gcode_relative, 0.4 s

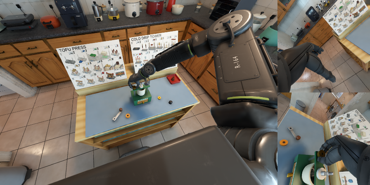R 515 -109 967, 0 0 -100, 49 87 0, 18, tips 12 23 104, 20 53 105, 5 53 105, -8 34 51, -18 33 46. L 326 489 1186, 0 0 -100, -100 0 0, 81, tips 13 10 103, 18 -89 104, 3 -89 105, -11 -90 102, -24 -88 86. Base. Head -17 54. Camera 122 -20 1465, 56 -17 -81, -29 -96 0

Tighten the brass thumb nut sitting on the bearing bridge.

T1 G91 G1 X-0.8 Y1.6 Z0.3 A0.0 B0.0 C-11.1 S3.1
T1 M100 (thumb) -1.1 -3.7 1.7
T1 M100 (index) 0.2 2.3 0.8
T1 M100 (middle) 0.3 1.6 0.6
T1 M100 (ring) 0.1 0.8 -2.0
T1 M100 (little) -0.3 1.1 -2.3
T2 G91 G1 X-0.1 Y0.5 Z-0.2
